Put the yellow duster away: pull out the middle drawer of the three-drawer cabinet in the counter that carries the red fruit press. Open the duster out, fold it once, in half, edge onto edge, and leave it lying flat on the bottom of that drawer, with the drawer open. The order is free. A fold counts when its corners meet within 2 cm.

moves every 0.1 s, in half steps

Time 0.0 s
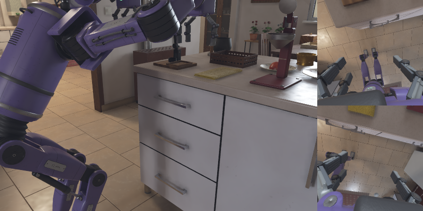C520 R537530504500600500569500428128e500506439 L465523571500600500569500428128e412477635

R500500500500500500494 L500500500500500500495
R502504505501500498500 L502510496501504498500
R507512513502498496486 L506524494505510496485
R509518516505496496500 L510544490507520495500
R512520520506496494488 L513562484509526491476
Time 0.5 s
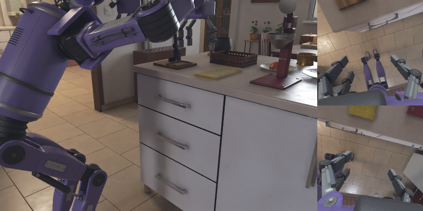C520 R539533507503600502570500429112e500506439 L467530570503600504561501421110e415479635

R512520520506496492500 L516578479512530491500e532524492
R513522523506496492488 L517586477514530491490e536524488
R513524523506496492500 L519590476514530491500
R512524525508496493488 L521592477514532491487
R512522525508496493500 L520592479514530491500
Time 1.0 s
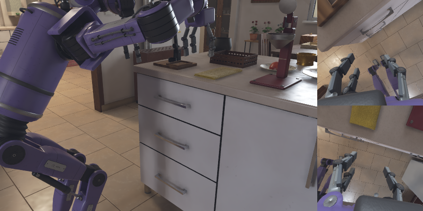C520 R542538513509599508573499431088e500507438 L472552564513598513538508408087e426488631

R513522523506496492488 L519592481515530492488e546538473
R513524523506496492500 L518594483517530493500e546536470
R515524524506496492489 L520594484516530495488e545538467
R514522525506496492500 L521594486516530495500
R512522525506496492489 L521594491518528496487
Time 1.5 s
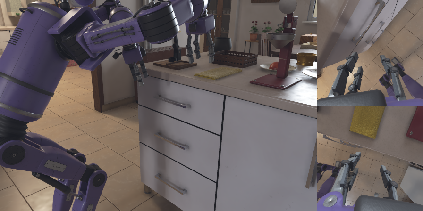C520 R546545520516598514575497434068e500507438 L477578559524594523510522403065e438499623

R512522525509496491500 L520594493518528496500
R513524523508496493490 L521594491518528496488
R511522522506496492500 L520594493520528497500
R511520522506496492494 L521594495522528498488
R510518519506496494500 L521594495522528498500
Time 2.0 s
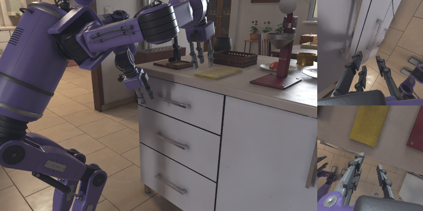C520 R549552527523595522577496437045e500508438 L483607557534588534482541411035e449513611

R509516516505496496500 L522594493522526498492
R506510510504498497500 L523594494523526499500
R503504504 L522594496522526501500
R500500500501500498500 L524590502522524501500
L528586508525524500500
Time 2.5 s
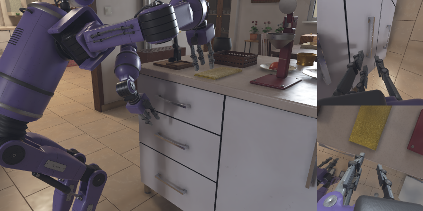C520 R550554529525594524578495438045e500508438 L489631555543580541464557426030e456529596

L529578513524524502500e502570467
L530568521526524503500e493574483
L531562530521520502500e491562491
L533558531517514502500e490552493
L536556535511508501500e488552498
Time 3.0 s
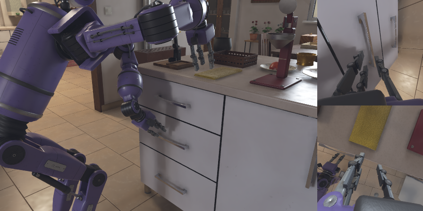C520 R550553529525594524578495438045e500508438 L498652562550571549449570450030e455546589

L537556536e486544504
L533550536
L526538528
R500500500 L520528522
L517524518
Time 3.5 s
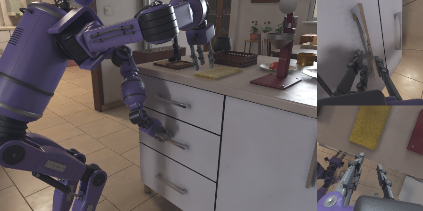C520 R550553529525594524578495438045e500508438 L506663569551571549449571451030e452555589

L517520516
L513518514
L508514511
hold
hold
L504500505500500500471
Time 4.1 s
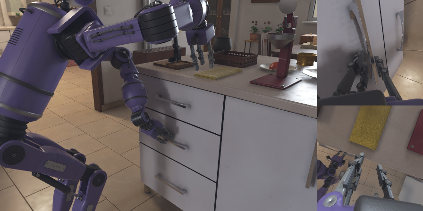C520 R550553529525594524578495438045e500508438 L508667571551571549449571451029e451558589

hold
hold
hold
hold
hold
